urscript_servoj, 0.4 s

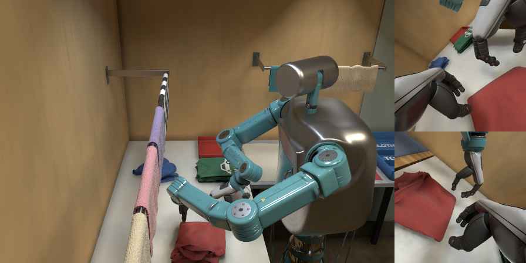R joints 65 5 -92 113 23 -115 111, 374 19 78, 0 0 -100, 96 -28 0, 36, tips 15 22 124, 21 72 125, 4 73 125. L joints 75 25 -82 77 95 -55 -44, 516 39 79, 0 0 -100, -6 100 0, 32, tips 15 -23 124, 21 -70 125, 4 -70 125. Torso joints 297. Base. Camera 478 1131 986, -1 -89 -45, -100 1 0
servoj([1.1286, 0.0941, -1.6012, 1.9682, 0.4101, -2.0091, 1.9448]) # right
rq_move(160) # right
set_thumb([0.015, 0.022, 0.124]) # right
set_index([0.021, 0.072, 0.125]) # right
set_middle([0.004, 0.073, 0.125]) # right
servoj([1.3145, 0.4401, -1.4248, 1.3510, 1.6655, -0.9663, -0.7670]) # left
rq_move(171) # left
set_thumb([0.015, -0.023, 0.124]) # left
set_index([0.021, -0.070, 0.125]) # left
set_middle([0.004, -0.070, 0.125]) # left
set_torso([0.297])
set_base([0.000, 0.000, 0.0000])

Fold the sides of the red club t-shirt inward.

servoj([1.2572, -0.0109, -1.7252, 1.8202, 0.6462, -2.0182, 2.3180]) # right
rq_move(159) # right
set_index([0.021, 0.073, 0.125]) # right
set_middle([0.004, 0.072, 0.125]) # right
servoj([1.2962, 0.4016, -1.4288, 1.3046, 1.6748, -0.9672, -0.8264]) # left
rq_move(170) # left
set_thumb([0.015, -0.024, 0.124]) # left
set_base([0.000, 0.000, -0.0001])
